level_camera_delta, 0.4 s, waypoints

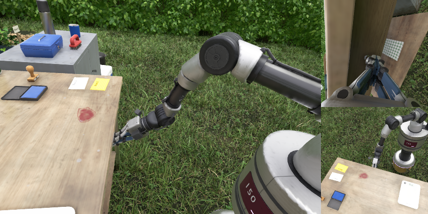R -141 581 510, -81 59 -9, 58 81 6, 0. Camera 626, 7 59 80, 99 -11 0

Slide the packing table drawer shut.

R529497504501500501540
